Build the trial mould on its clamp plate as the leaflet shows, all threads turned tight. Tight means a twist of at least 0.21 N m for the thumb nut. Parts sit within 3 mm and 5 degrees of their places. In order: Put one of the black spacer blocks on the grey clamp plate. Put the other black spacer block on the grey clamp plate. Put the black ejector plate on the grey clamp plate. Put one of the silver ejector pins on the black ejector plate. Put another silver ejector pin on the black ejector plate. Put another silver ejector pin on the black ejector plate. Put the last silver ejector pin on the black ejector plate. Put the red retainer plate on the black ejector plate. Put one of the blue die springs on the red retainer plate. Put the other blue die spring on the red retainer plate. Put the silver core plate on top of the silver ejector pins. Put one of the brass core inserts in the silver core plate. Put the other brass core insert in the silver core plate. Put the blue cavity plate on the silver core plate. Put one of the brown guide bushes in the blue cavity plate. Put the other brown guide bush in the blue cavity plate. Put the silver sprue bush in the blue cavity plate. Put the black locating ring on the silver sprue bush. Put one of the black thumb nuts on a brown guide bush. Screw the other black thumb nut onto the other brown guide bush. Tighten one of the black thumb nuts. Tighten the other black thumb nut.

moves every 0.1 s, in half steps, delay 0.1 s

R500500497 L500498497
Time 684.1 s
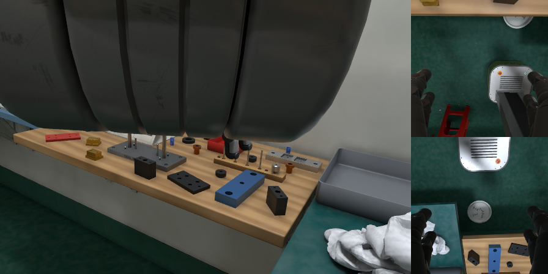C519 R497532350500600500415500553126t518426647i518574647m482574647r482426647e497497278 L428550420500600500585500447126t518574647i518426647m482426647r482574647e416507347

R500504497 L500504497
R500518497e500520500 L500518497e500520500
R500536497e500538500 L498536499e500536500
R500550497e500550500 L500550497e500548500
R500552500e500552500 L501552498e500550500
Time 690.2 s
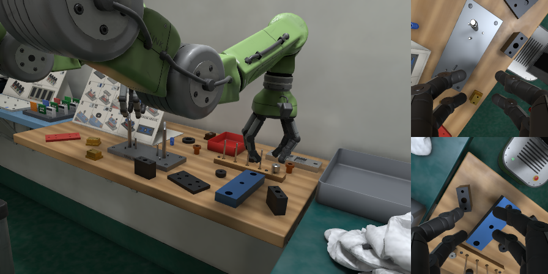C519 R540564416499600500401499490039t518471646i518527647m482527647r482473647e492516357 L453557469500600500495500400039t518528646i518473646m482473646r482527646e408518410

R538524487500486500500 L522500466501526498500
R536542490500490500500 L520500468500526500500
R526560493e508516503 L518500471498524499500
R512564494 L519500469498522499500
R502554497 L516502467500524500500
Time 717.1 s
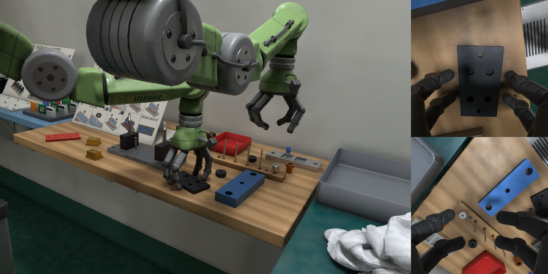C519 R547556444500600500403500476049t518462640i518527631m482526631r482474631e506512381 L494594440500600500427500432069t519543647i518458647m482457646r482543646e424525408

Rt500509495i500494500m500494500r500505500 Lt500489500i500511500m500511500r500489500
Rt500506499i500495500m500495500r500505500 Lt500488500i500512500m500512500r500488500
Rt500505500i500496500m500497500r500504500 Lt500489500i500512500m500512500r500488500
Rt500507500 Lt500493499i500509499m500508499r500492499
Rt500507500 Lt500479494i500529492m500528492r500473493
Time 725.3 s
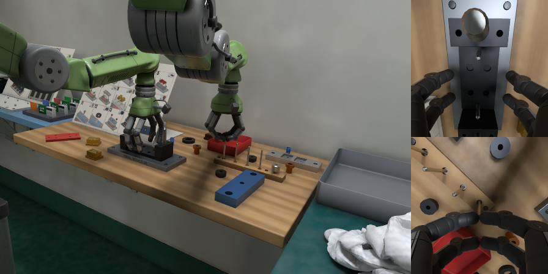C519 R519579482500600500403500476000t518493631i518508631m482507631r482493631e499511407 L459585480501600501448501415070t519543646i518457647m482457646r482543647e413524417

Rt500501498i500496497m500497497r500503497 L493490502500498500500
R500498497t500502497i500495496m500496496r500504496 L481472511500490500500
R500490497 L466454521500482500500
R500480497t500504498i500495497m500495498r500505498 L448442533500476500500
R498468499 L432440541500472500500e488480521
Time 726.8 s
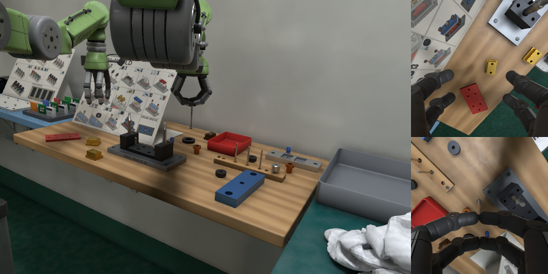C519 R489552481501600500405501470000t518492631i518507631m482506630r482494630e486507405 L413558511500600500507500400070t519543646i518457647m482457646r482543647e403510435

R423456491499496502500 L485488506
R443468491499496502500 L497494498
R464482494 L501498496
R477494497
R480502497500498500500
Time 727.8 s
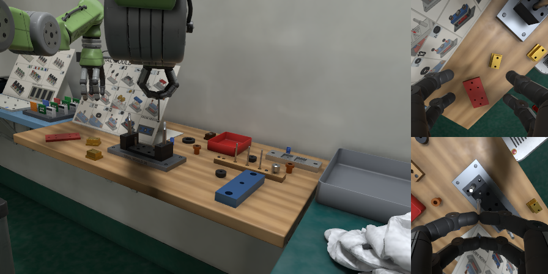C519 R467551480500600500406500465000t518492631i518507631m482506630r482494630e475505405 L409556513500600500511500401070t519543646i518457647m482457646r482543647e402508437

R482534496500498500500
R481546495
R478568496500498500500
R481578495
R490568497502498501500
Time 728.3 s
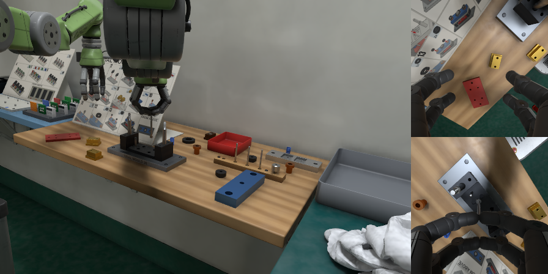C519 R461564479500600499407500464000t518492631i518507631m482506630r482494630e473511404 L409556513500600500511500401070t519543646i518457647m482457646r482543647e402508437

R497544498
R501522496
hold
hold
hold
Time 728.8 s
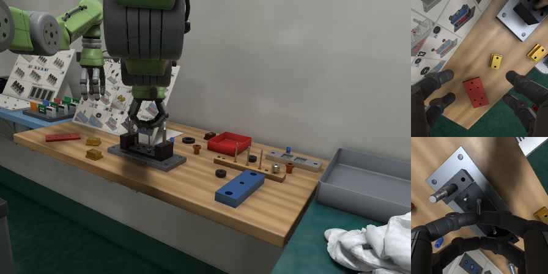C519 R461573479500600500407500463000t518492631i518507631m482506630r482494630e473515403 L409556513500600500511500401070t519543646i518457647m482457646r482543647e402508437

Lt500501501i500498501m500499501r500502501
Lt500509502i500491502m500491502r500509502
Lt500517503i500480502m500480502r500520502
Lt500527500i500474500m500474500r500526500
Lt500519499i500478498m500477498r500522498
Lt500514498
Lt500507498
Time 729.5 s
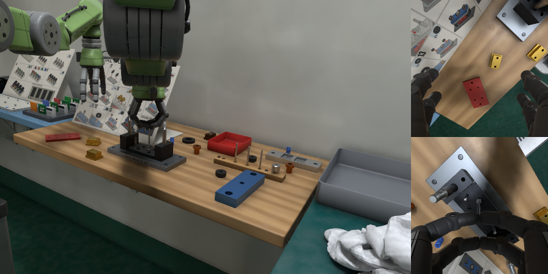C519 R461573479500600500407500463000t518492631i518507631m482506630r482494630e473515403 L409556513500600500511500401121t519568648i518432648m482432648r482568648e402508437

Lt500504499
Rm500496498r500504498 Lt499500500i500499500
Lt499491500i500505500m500506500r500495500
R501502496 Lt500487500i500511500m500511500r500489500
R499504494 Li500511500m500512500r500489500
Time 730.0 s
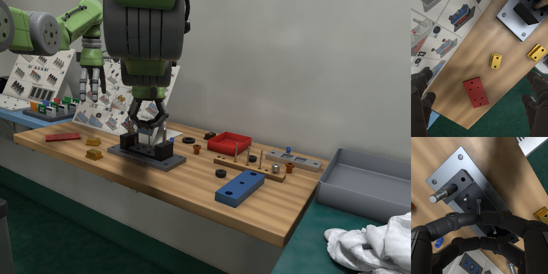C519 R461573479500600500407500463000t518492631i518507631m482506630r482494630e473515403 L409556513500600500511500401124t518570647i518429647m482429647r482570647e402508437

R499506494 Lt500491499i500510499m500511499r500489499
R501504496 Lt500494500i500511500m500511500r500489500
R502504497 Lt500495500i500511500m500511500r500489500
R501504498 Lt500495500i500512500m500512500r500488500
Lt500494500i500511499m500512499r500489499
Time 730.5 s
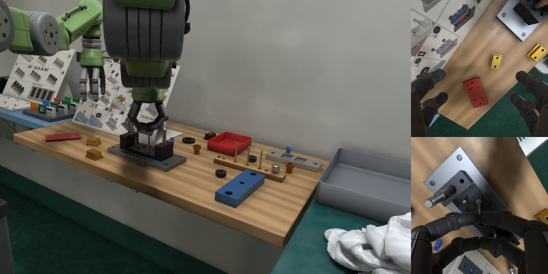C519 R461574479500600500407500463000t518492631i518507631m482506630r482494630e473516402 L409556513500600500511500401094t518557647i518447647m482447647r482553647e402508437

Lt500493500i500511494m500512494r500489494
Lt500492500i500512489m500512488r500488488
Lt500491498i500506493m500505493r500494493
Lt500491495i500504493m500504493r500496493
Lt500491491i500502496
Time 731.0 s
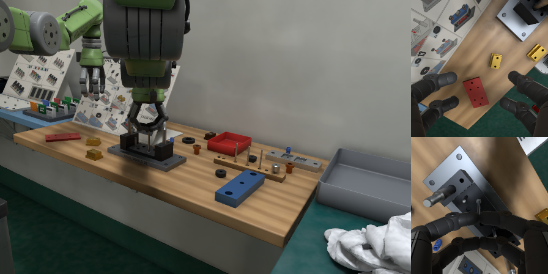C519 R460575479500600500407500463000t518492631i518507631m482506630r482494630e473516402 L409556513500600500511500401066t518545646i518463638m482463637r482536638e402508437

Lt500495493i500502497
Lt500495493
Rt500502499i500497498m500497499r500502499 Lt500497499i500502499m500502499r500497499
Rt500501500i500499500m500499500r500501500 Lt500496502i500506499m500506499r500493499
Rt500499500i500501500m500501500r500499500 Lt500499499i500499500m500499500r500501500
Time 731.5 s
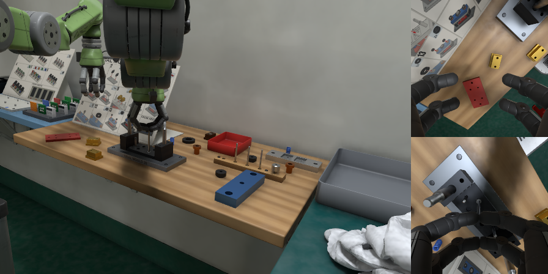C519 R460575479500600500407500463000t518492631i518507631m482506631r482494631e473516402 L409556513500600500511500401054t518536637i518466634m482466634r482534634e402508437

Rt500498500i500502500m500502500r500498500 Lt500500497i500498501r500502501
Rt500497500i500503500m500503500r500498500
Rt500495500i500506500m500506500r500494500 Lr500502500
R501486496
R502464497
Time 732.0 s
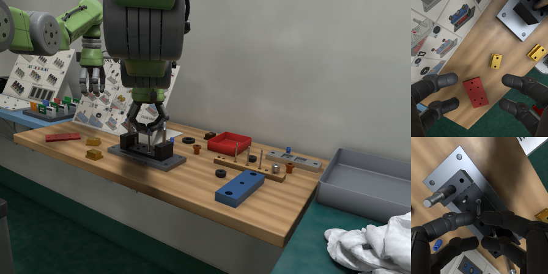C519 R460575479500600500407500463007t518488631i518511631m482510631r482490631e473516402 L409556513500600500511500401054t518535635i518465635m482465634r482535635e402508437

R507448498
R514448498
R521460496
R524474496
R524482496
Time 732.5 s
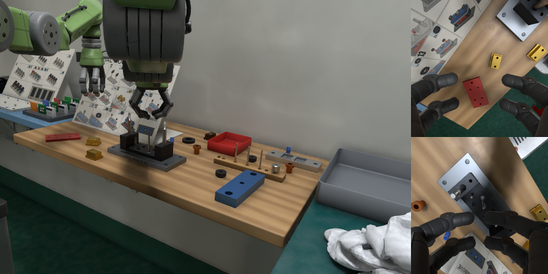C519 R463564479500600500407500463011t518486631i518514631m482513631r482487631e474513403 L409556513500600500511500401054t518535635i518465635m482465634r482535635e402508437

R525486497
R525490497
R527494495
R529494495
R531494496
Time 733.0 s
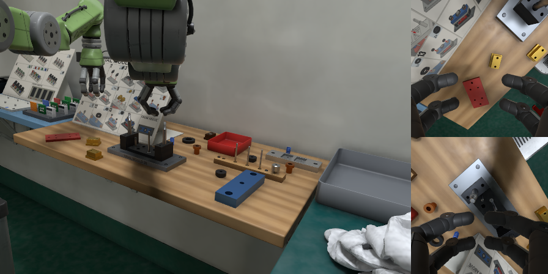C519 R470561479500600500407500463011t518486631i518514631m482513631r482487631e477512402 L409556513500600500511500401054t518535635i518465635m482465634r482535635e402508437

R531496496
R531498496
R531498496
R531498496
R546502496
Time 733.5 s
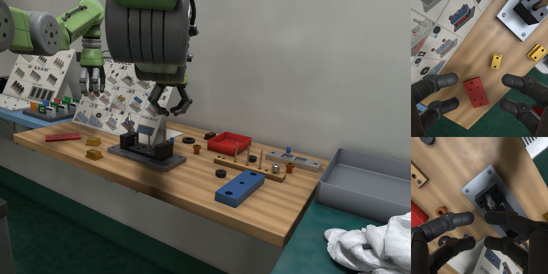C519 R478561478500600500407500463011t518486631i518514631m482513631r482487631e480512402 L409556513500600500511500401054t518535635i518465635m482465634r482535635e402508437

R568508495
R589512493
R605514493
R612514494
R615516493
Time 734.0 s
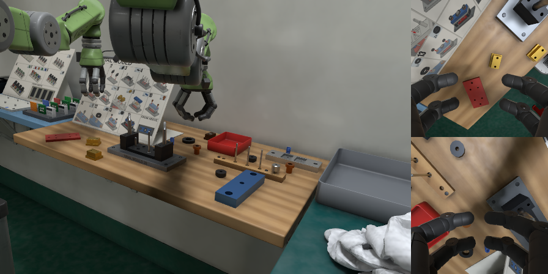C519 R498564478499600500407500463011t518486631i518514631m482513631r482487631e488513402 L409556513500600500511500401054t518535635i518465635m482465634r482535635e402508437

R612518494
R606522494
R589530493
R563538494
R534532496
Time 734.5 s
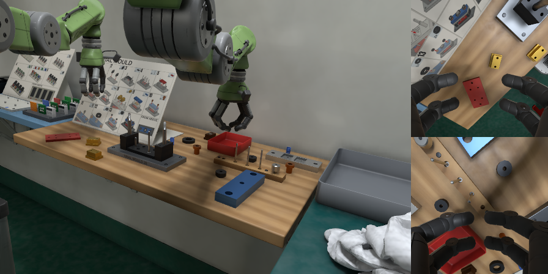C519 R524570477499600500407499463011t518486631i518514631m482513631r482487631e500512403 L409556513500600500511500401054t518535635i518465635m482465634r482535635e401508437

R512516497
hold
hold
hold
R500510497
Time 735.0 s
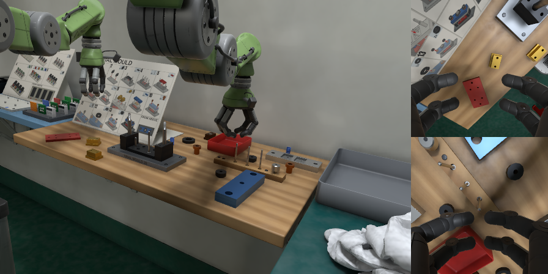C519 R527574477500600500407500463011t518486631i518514631m482513631r482487631e502512403 L409556513500600500511500401054t518535635i518465635m482465634r482535635e401508437

R501522496
R499528494
R501522496
R500512497
hold
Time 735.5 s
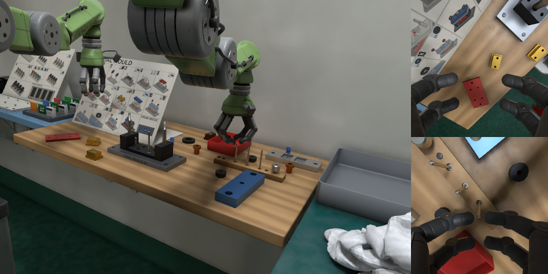C519 R527579476500600500407500463011t518486631i518514631m482513631r482487631e502514403 L409556513500600500511500401054t518535635i518465635m482465634r482535635e401508437

R500498497
hold
Rt500504500i500497500m500497500r500503500
Rt500506500i500494500m500495500r500505500
Rm500495500r500505500
Rt500504500i500494500m500494500r500505500
Rt500504500i500494500m500494500r500506500
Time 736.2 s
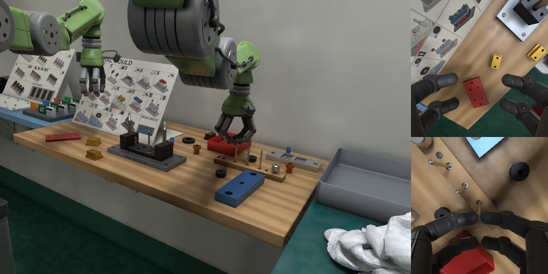C519 R527579477500600500407500463001t518492631i518509631m482509631r482491631e502514403 L409556513500600500511500401054t518535635i518465635m482465634r482535635e401508437

Rt500501499i500498499m500498499r500502499
R500496497t500501498i500496497m500497498r500503498
R500488497t500502497i500494495m500496496r500504496
R500476497i500495496
R500466497t500504498i500494497m500495497r500505497
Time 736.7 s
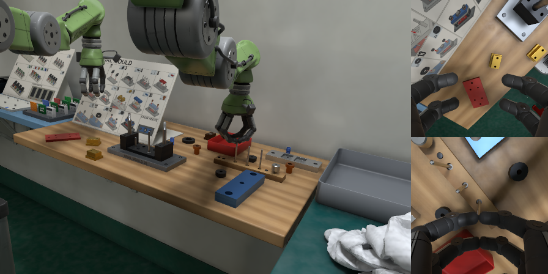C519 R527578477500600500407500463000t518492631i518507631m482506630r482494630e502514403 L409556513500600500511500401054t518535635i518465635m482465634r482535635e401508437

R495460496
R477458500500502500500
R454460504500504500500
R425466508500510500500
R407470508500516500500
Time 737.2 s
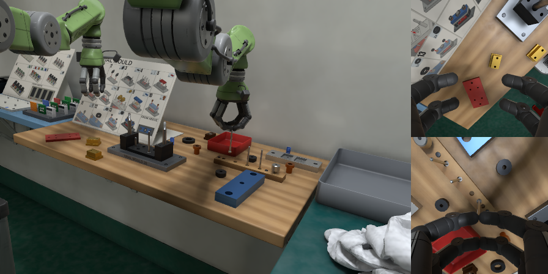C519 R521568477500600500406500465000t518492631i518507631m482506630r482494630e500512403 L409556513500600500511500401054t518535635i518465635m482465634r482535635e401508437

R396474513500520500500
R395478511499522502500
R396480513499522502500
R400482511500520500500
R417484509500518500500
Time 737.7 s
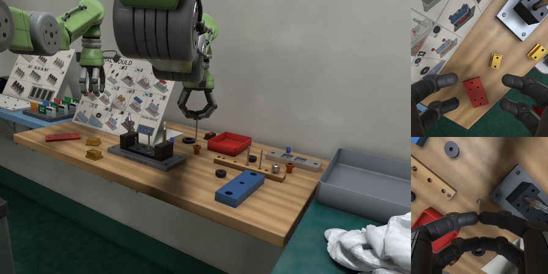C519 R494563481500600500402500483000t518492631i518507631m482506630r482494630e488512404 L409556513500600500511500401054t518535635i518465635m482465634r482535635e401508437

R435488505502514501500
R458492502500508503500
R474496500499504502500
R482496501500504500500
R481498498502504501500
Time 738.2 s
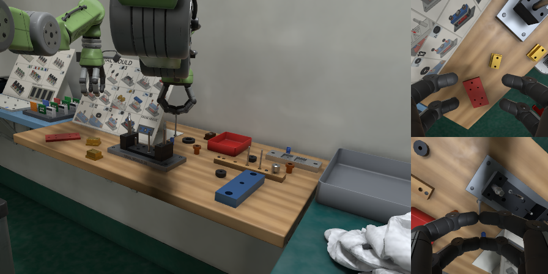C519 R481561483500600500400500492000t518492631i518507631m482506630r482494630e482511406 L409556513500600500511500401054t518535635i518465635m482465634r482535635e402508437

R480498500502504501500
R477500500500504500500
R469502501500506500500
R460504502500508500500
R463502502502508501500
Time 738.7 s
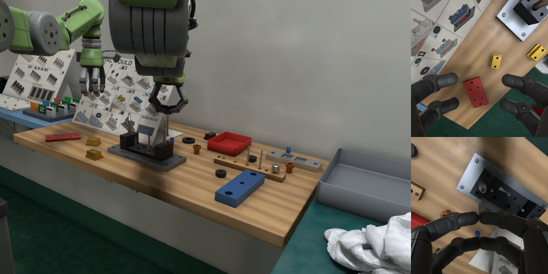C519 R474561484500600500400500496000t518492631i518507631m482506630r482494630e479511407 L409556513500600500511500401054t518535635i518465635m482465634r482535635e402508437

R472506501502506501500
R473520502500504500500
R472538501500504500500
R480548500
R492548497
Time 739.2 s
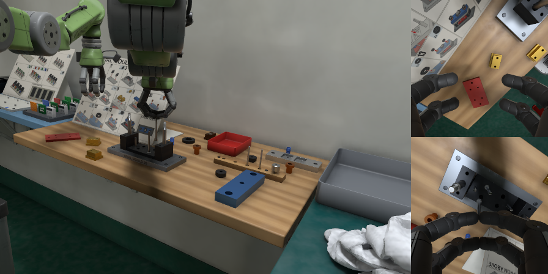C519 R466567485500600500400500501000t518492631i518507631m482506630r482494630e475511408 L409556513500600500511500401054t518535635i518465635m482465634r482535635e402508437

R500530497
hold
hold
R501498496
hold
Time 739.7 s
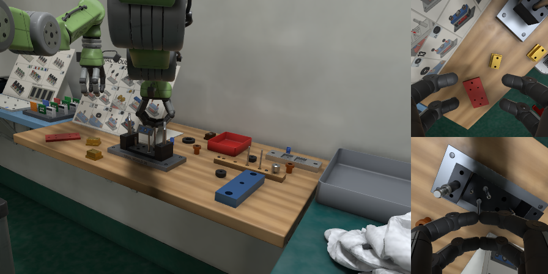C519 R466573485500600500400500502000t518492631i518507631m482506630r482494630e475513408 L409556513500600500511500401054t518535635i518465635m482465634r482535635e402508437

R501500496
R501502498
R501504498
R500504497
R501504496
R501504496
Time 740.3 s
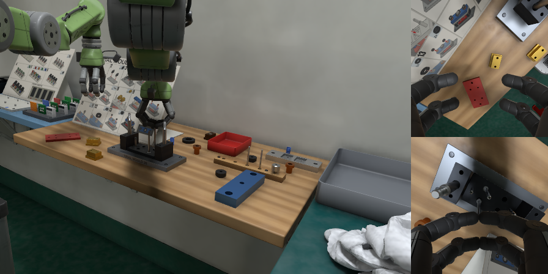C519 R466574485500600500400500501000t518492631i518507631m482506630r482494630e475513408 L409556513500600500511500401054t518535635i518465635m482465634r482535635e402508437

hold
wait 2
Ri500495497m500496498r500504498
Rt500501499i500498499m500498499r500502499
Rt500499500i500501500m500501500r500499500
hold
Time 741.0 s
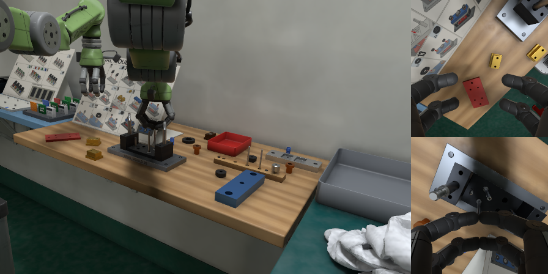C519 R466574485500600500400500501000t518492631i518507631m482506630r482494630e475514408 L409556513500600500511500401054t518535635i518465635m482465634r482535635e402508437

Rt500498500i500503500m500502500r500498500
R501494496t500495500i500506500m500506500r500495500
R502476497r500495500
R507456495
R525448494r500497501
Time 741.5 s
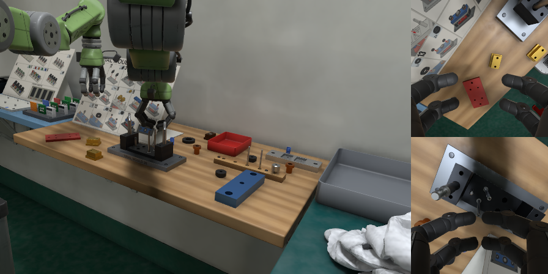C519 R466573485500600500400500501008t518488631i518512631m482511630r482489630e475513407 L409556513500600500511500401054t518535635i518465635m482465634r482535635e402508437

R541456489
R544472489
R539486490
R543492491
R550492488
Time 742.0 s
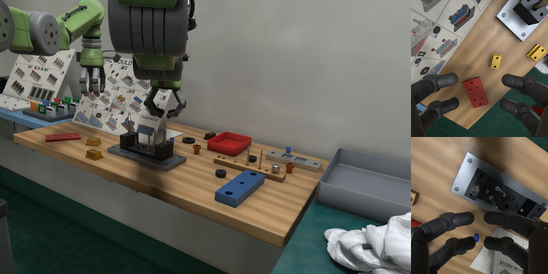C519 R474564483500600501400500501011t518486631i518513631m482513630r482487631e479513406 L409556513500600500511500401054t518535635i518465635m482465634r482535635e402508437

R547494489
R539494490
R539498490
R547500489
R571506484
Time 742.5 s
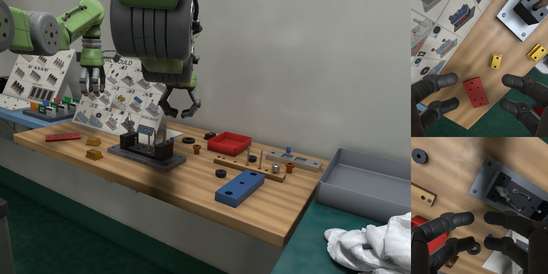C519 R485563481500600501400500501011t518486631i518513631m482513630r482487631e483513405 L409556513500600500511500401054t518535635i518465635m482465634r482535635e402508437

R592508480
R608510478
R613510476
R613512476
R613510476
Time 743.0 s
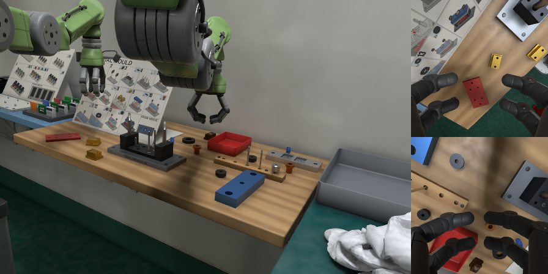C519 R508565477500600500400500501011t518486631i518513631m482513630r482487631e494515402 L409556513500600500511500401054t518535635i518465635m482465634r482535635e402508437

R610514477
R603520479
R578530482
R550536488
R522526492
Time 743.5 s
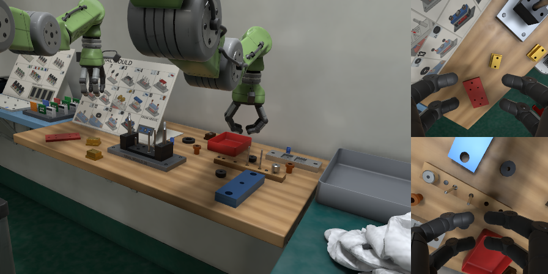C519 R535570472499600500400499501011t518486631i518513631m482513630r482487631e505514401 L409556513500600500511500401054t518535635i518465635m482465634r482535635e401508437

Re505488504
hold
hold
R500510497
R500522497
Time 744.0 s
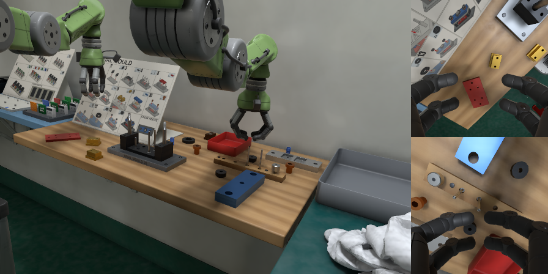C519 R537574472500600500400500501011t518486631i518513631m482513630r482487631e506514400 L409556513500600500511500401054t518535635i518465635m482465634r482535635e401508437

R500528497
R500522497
R500512497
R498504496
hold
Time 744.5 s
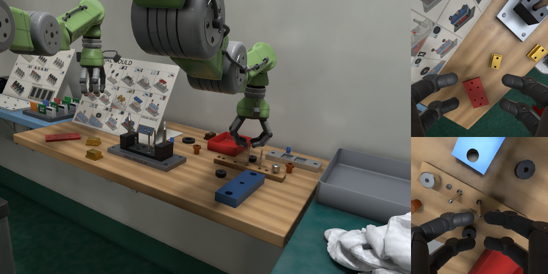C519 R537579472500600500400500502011t518486631i518513631m482513630r482487631e506515400 L409556513500600500511500401054t518535635i518465635m482465634r482535635e401508437

hold
Rt500504500i500496500m500498501r500503500
Rt500506500i500494500m500495501r500505500
Ri500494499m500495500r500505500
Rt500504500i500494500m500494500r500505500
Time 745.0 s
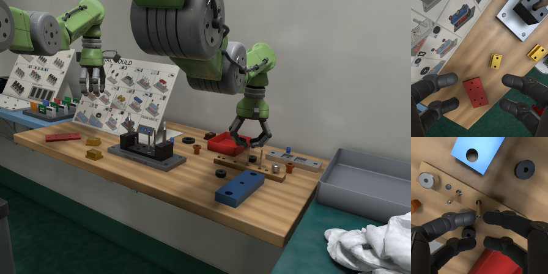C519 R537580472500600500400500501005t518489631i518511631m482512631r482488631e506515400 L409556513500600500511500401054t518535635i518465635m482465634r482535635e401508437

Rt500504500i500495500m500494500r500505500
R500498497t500500499i500498499m500498499r500502499
R500496497t500502497i500495496m500496497r500504497
R500488497m500497496r500504496
R501476498t500505498i500494497m500495497r500506497
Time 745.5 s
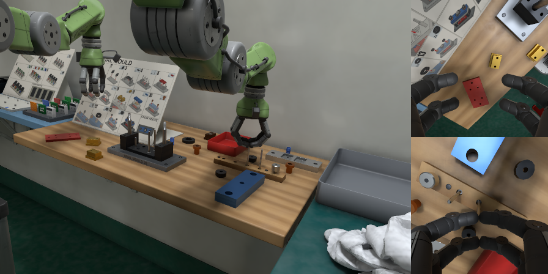C519 R537579472500600500400500501000t518492631i518507631m482506631r482493631e506515400 L409556513500600500511500401054t518535635i518465635m482465634r482535635e401508437

R500464497t500504499i500495498m500497499r500503499
R495458496498502499500t500503499i500496498
R475456503
R450458509500506500500
R423462514500516500500
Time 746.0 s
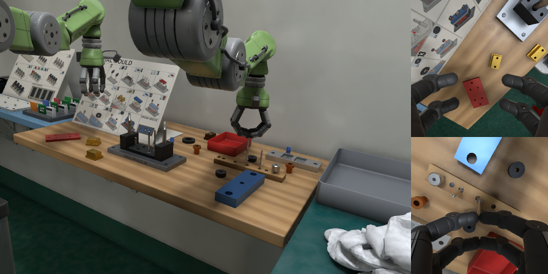C519 R535571472501600500400501502000t518492631i518507631m482506630r482494630e505514401 L409556513500600500511500401054t518535635i518465635m482465634r482535635e401508437

R405466517500528500500
R396470520499536502500
R394472521499538502500
R396472523500538500500
R394474521500536500500t500503498i500494497m500496498r500504498
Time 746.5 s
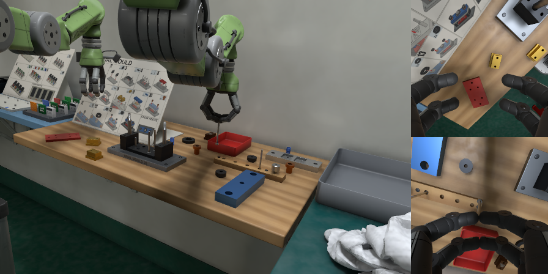C519 R512563477501600500403501526000t518492631i518507631m482506630r482494630e495513403 L409556513500600500511500401054t518535635i518465635m482465634r482535635e401508437

R396474520502536501500t500504498
R396474520500536503500t500504497i500493496m500495497r500505497
R398472519500536503500
R402474518500536500500
R418480514500530500500
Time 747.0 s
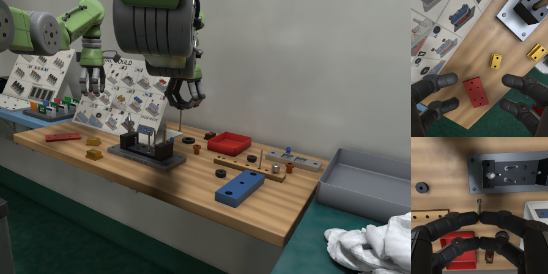C519 R485556483500600500417500556000t518492631i518507631m482506630r482494630e483510408 L409556513500600500511500401054t518535635i518465635m482465634r482535635e402508437

R436486511502522501500
R459492506502514501500
R475498503502510501500t500503498i500495497m500497498r500503498
R482502501502508501500m500497499r500503499
R482506501500508500500
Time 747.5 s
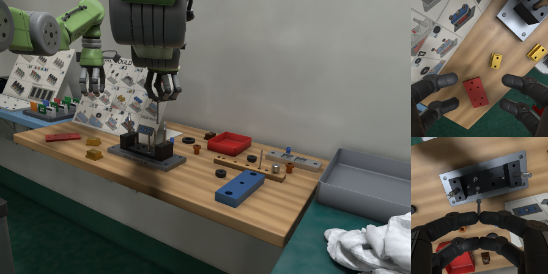C519 R470553487501600500429501570000t518492631i518507631m482506630r482494630e476507411 L409556513500600500511500401054t518535635i518465635m482465634r482535635e402508437

R476516501500510500500
R472524503502512501500
R475526503502512501500
R480524502502510501500
R482538501500510500500
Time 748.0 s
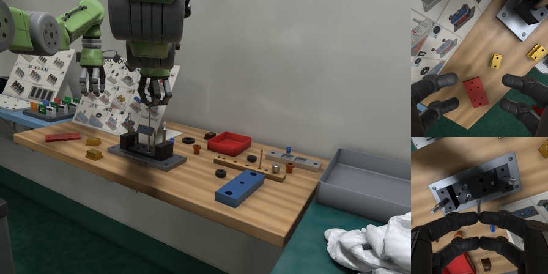C519 R463558488500600500436500577000t518492631i518507631m482506631r482494631e473508412 L409556513500600500511500401054t518535635i518465635m482465634r482535635e402508437

R483556499500508500500
R488560499502506501500
R495554496
R500530497
hold
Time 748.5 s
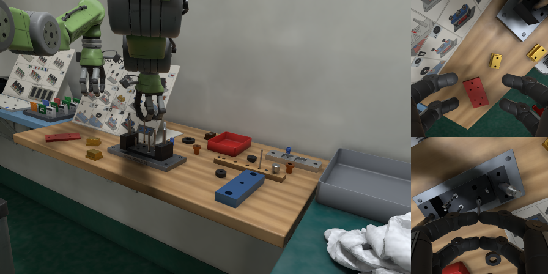C519 R460571489500600500441500581000t518492631i518507631m482506631r482494631e472510412 L409556513500600500511500401054t518535635i518465635m482465634r482535635e402508437

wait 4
R502498497
hold
hold
hold
R500500497
R500502497
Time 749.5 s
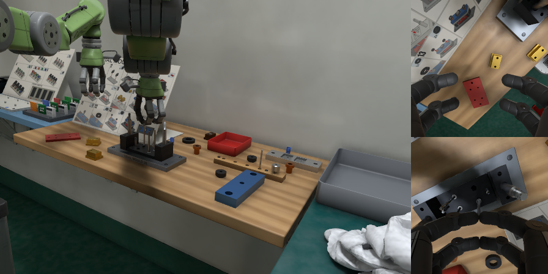C519 R460573489500600500441500580000t518492631i518507631m482506631r482494631e472510412 L409556513500600500511500401054t518535635i518465635m482465634r482535635e402508437

R500504497
R501504496
R501504496
R501504496
hold
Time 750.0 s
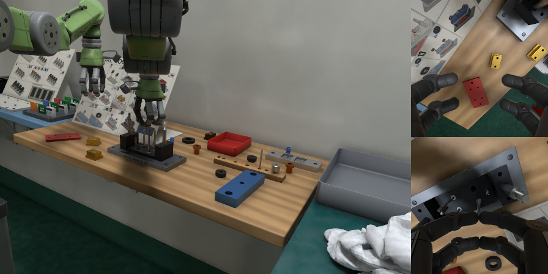C519 R460574489500600500441500580000t518492631i518507631m482506631r482494631e472511412 L409556513500600500511500401054t518535635i518465635m482465634r482535635e402508437

hold
hold
Rt500501499i500497498m500498499r500502499
Rt500499500i500499500m500499500r500501500
Ri500501500m500501500r500499500
Rt500498500i500502500m500502500r500498500
